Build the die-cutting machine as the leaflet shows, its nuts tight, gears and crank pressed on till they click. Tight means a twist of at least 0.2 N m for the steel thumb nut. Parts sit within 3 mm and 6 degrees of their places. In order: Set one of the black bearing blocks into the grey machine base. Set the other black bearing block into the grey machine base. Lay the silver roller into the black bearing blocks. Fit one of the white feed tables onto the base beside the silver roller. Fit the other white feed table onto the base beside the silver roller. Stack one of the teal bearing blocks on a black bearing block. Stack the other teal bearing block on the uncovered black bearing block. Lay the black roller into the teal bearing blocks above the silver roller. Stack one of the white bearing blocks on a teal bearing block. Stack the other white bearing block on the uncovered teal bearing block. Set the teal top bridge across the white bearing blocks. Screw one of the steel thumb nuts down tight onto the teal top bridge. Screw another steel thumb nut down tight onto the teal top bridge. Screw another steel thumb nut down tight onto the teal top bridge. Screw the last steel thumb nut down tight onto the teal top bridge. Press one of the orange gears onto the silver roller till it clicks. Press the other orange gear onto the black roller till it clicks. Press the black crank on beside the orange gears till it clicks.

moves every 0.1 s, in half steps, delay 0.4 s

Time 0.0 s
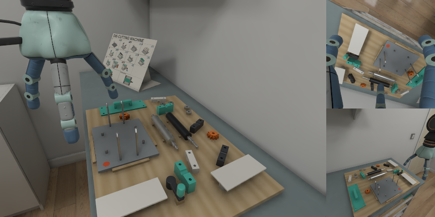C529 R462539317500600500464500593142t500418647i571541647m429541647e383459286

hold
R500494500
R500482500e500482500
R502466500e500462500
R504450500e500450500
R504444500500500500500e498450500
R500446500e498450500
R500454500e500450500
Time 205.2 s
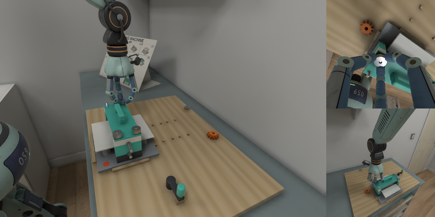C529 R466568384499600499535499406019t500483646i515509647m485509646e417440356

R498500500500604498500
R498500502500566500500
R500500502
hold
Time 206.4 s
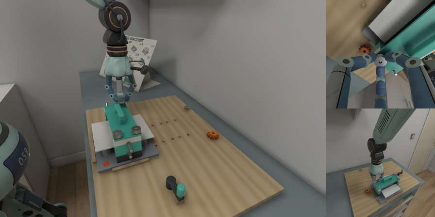C529 R466568383499600499425499434019t500482646i515509647m485509646e417440356

R500500500502406500500t500498500i503501500
R500500500502394502500t500499500
R500500500500392502500
R500500500500390500500
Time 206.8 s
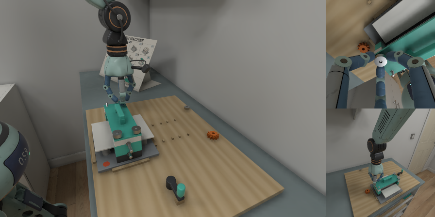C529 R466568384499600499440499420027t500478646i518511647m482510647e417440356

R500500500502390500500
R500500500502390502500
R502500500500390502500
R502500500500388500500
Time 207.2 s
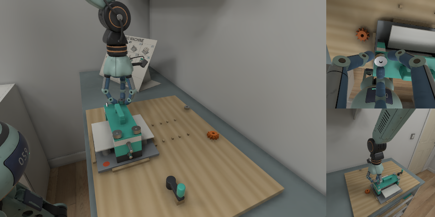C529 R466568384499600499513499401030t500477646i520512647m480511647e417440356

R500500500502390500500
R498500500502390502500
R500500500500390502500
R500500500500390500500
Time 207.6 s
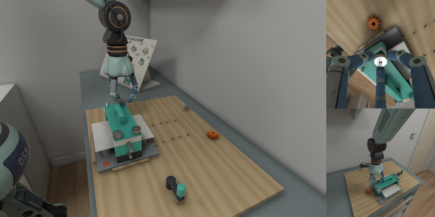C529 R466568384499600499582500443030t500477646i520512647m480511647e417440356

R500500500500390500500
R500500500500390500500
R500500500502390502500
R500500500502392502500
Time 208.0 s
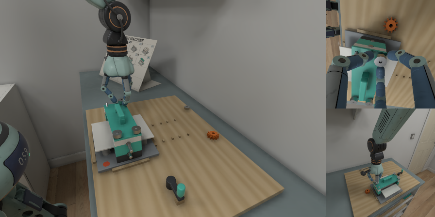C529 R466568384499600499599501511030t500477646i520512647m480511647e417440356

R500500500500388500500
R500500500500390500500
R500500500500390502500
R500502500500390502500
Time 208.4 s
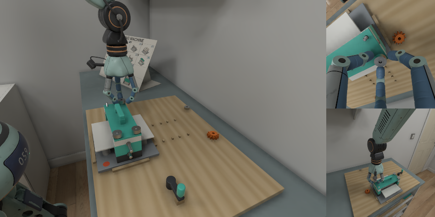C529 R466567384499600499551501586030t500477646i520512647m480511647e417440356

R500500500500390500500
R500500500502390500500
R500500500502390500500
R500500500500390500500
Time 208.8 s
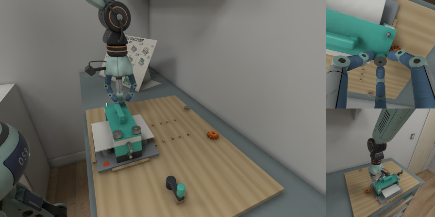C529 R466568384499600499472501596030t500477646i520512647m480511647e417440356

R500500500500390500500
R500500500500388502500
R500500500500398502500
R500500500500434500500
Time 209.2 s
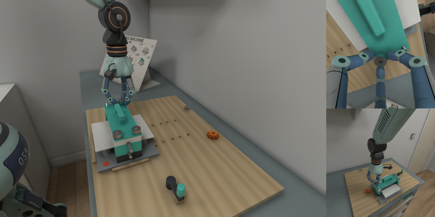C529 R466568384499600499416500554030t500477646i520512647m480511647e417440356

hold
hold
hold
R500500500500504500500t500510501i495497500m505497500
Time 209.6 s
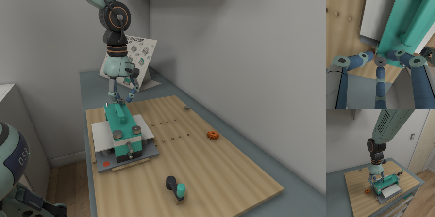C529 R466568384499600499403499477030t500477646i520512647m480511647e417440356

R500500500500508500500
R500500500500518500500t500505500i495497500
R500500500500532500500t500500499i495497500m505497500
R498500498500564500500t500507498i495497498m505497498
